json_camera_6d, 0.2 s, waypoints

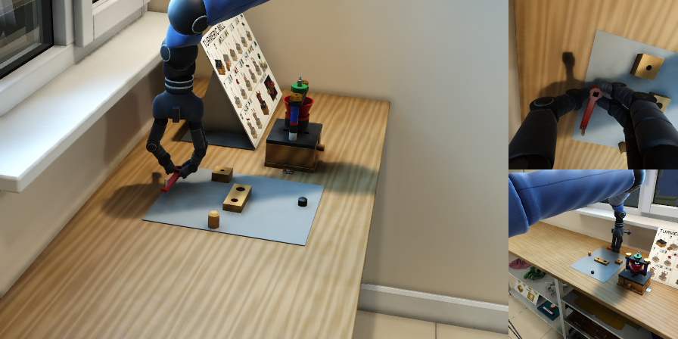R -170 -9 1802, -6 91 42, 100 6 -1, 11, tips 0 -16 176, 15 18 178, -15 17 178. Base. Camera 814, 6 -90 -42
{"arm": {"position": [-0.170, -0.009, 1.802], "rotation": [0.033, -0.420, 0.907, 0.998, 0.065, -0.007], "gripper": 0.011, "thumb": [0.000, -0.016, 0.176], "index": [0.015, 0.018, 0.178], "middle": [-0.015, 0.017, 0.178]}, "base": [0.000, 0.000, 0.000]}

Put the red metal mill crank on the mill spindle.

{"arm": {"position": [-0.157, -0.030, 1.802], "rotation": [0.166, -0.403, 0.900, 0.985, 0.119, -0.128], "gripper": 0.000, "thumb": [0.000, -0.002, 0.170], "index": [0.015, 0.005, 0.173], "middle": [-0.015, 0.005, 0.174]}, "base": [0.000, 0.000, 0.000]}
